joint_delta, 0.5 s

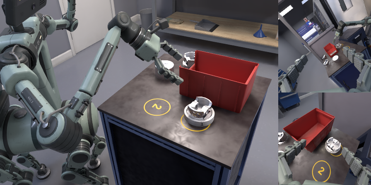R joints 75 63 -47 118 -124 93 62, 615 -322 157, 73 -13 -67, -29 -95 -12, 116. L joints 37 62 18 135 -71 60 -16, 407 159 345, 55 -83 -7, -78 -49 -39, 116. Torso joints 231. Camera 396 -961 561, 10 80 -59, 98 -17 -7

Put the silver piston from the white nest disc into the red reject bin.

R593512337490440513572500 L496497503501499501499500 T501
